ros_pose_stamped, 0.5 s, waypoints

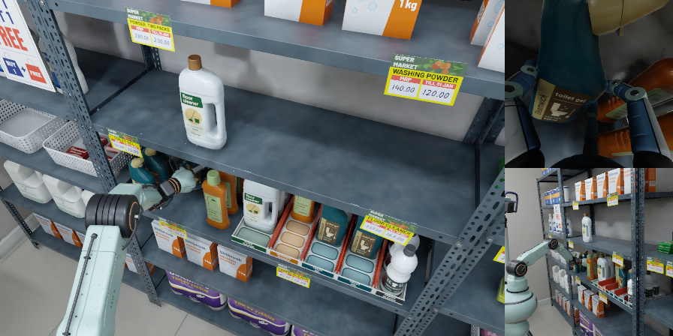R 793 200 118, 95 -18 -26, -18 -98 2, 73, tips 0 -81 144, 19 18 148, -19 19 148. Base. Camera -39 -377 1071, 66 30 -69, 41 -91 0
pose: {position: {x: 0.7933, y: 0.2004, z: 0.1182}, orientation: {x: 0.790, y: -0.068, z: 0.607, w: 0.063}}
gripper: {position: 0.0730}
thumb: {thumb_x: 0.0000, thumb_y: -0.0813, thumb_z: 0.1436}
index: {index_x: 0.0188, index_y: 0.0175, index_z: 0.1476}
middle: {middle_x: -0.0187, middle_y: 0.0187, middle_z: 0.1478}
base: {forward: 0.0000, left: 0.0000, turn_left: 0.000}

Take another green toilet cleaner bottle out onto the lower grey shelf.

pose: {position: {x: 0.7930, y: 0.1991, z: 0.1089}, orientation: {x: 0.788, y: -0.069, z: 0.609, w: 0.060}}
gripper: {position: 0.0579}
thumb: {thumb_x: 0.0000, thumb_y: -0.0499, thumb_z: 0.1493}
index: {index_x: 0.0146, index_y: -0.0030, index_z: 0.1416}
middle: {middle_x: -0.0101, middle_y: -0.0051, middle_z: 0.1398}
base: {forward: 0.0000, left: 0.0002, turn_left: 0.000}
